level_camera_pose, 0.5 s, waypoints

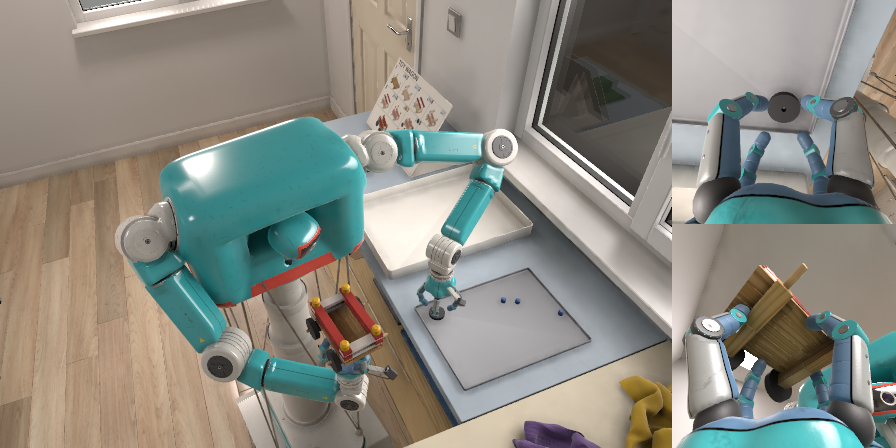R -33 840 591, 0 -100 0, -48 1 88, 93, tips 0 -53 123, 39 0 123, 0 53 123, -41 0 124. L 207 1155 897, 0 100 0, -32 0 -95, 52, tips 0 33 123, 31 0 123, 0 -32 123, -33 0 123. Base. Camera 1203, -4 68 73, 100 6 0
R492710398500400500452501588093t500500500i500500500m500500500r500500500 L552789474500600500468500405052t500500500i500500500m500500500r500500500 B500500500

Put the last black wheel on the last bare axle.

R492710398500400500452500588078t500542490i451503471m500445480r549503471 L552788474500600500477500403055t500501500i503500500m500497500r497500500
